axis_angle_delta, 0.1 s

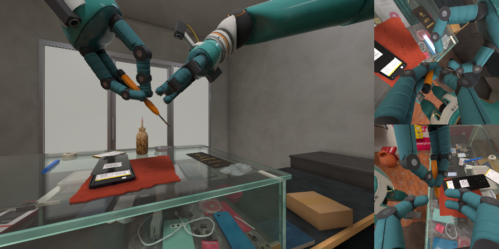R 420 -80 165, 2 71 -70, 100 -1 2, 28, tips 0 -23 130, 12 22 131, -12 22 130. L 412 -47 172, 4 -63 -78, -67 -60 45, 0, tips 0 2 145, 12 -4 146, -12 -5 146. Base. Head -22 0. Camera 191 -34 113, 92 -38 0, -38 -92 0

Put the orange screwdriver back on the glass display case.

right position: 0.0 0.0 0.0; gripper: 2.8; thumb: 0.0 0.0 0.0; index: 0.0 0.0 0.0; middle: 0.0 -0.1 0.1
left position: -0.4 0.3 -0.3; rotation: -0.01 -0.70 -0.71 25.3; thumb: 0.0 -0.4 -0.2; index: 0.0 0.4 -0.2; middle: 0.0 0.4 -0.2
